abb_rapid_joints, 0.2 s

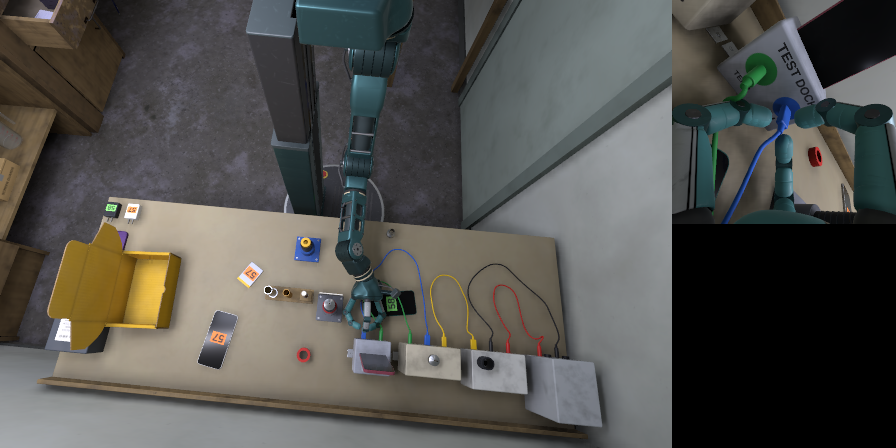R joints 90 13 78 50 -49 13, 151 -589 47, 4 -98 -21, -86 -14 49, 25, tips 0 -22 137, 17 10 137, -18 10 136. Torso joints 674. Base. Camera 55 -591 1072, -2 30 -95, 99 11 1
MoveAbsJ [89.8,13.0,77.5,50.1,-49.1,13.5], vmax, fine, tool0;
g_MoveTo 24.9;
Set_thumb [0.0,-21.9,137.3];
Set_index [17.4,10.1,136.7];
Set_middle [-17.5,10.1,136.2];
Set_torso [673.6];
Set_base [0.0,0.0,0.0];

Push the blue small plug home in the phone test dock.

MoveAbsJ [90.6,13.6,83.6,45.1,-58.7,22.2], vmax, fine, tool0;
g_MoveTo 24.4;
Set_thumb [0.0,-21.8,137.7];
Set_index [17.2,10.2,136.8];
Set_middle [-18.1,10.1,136.5];
Set_base [-0.1,0.0,0.0];
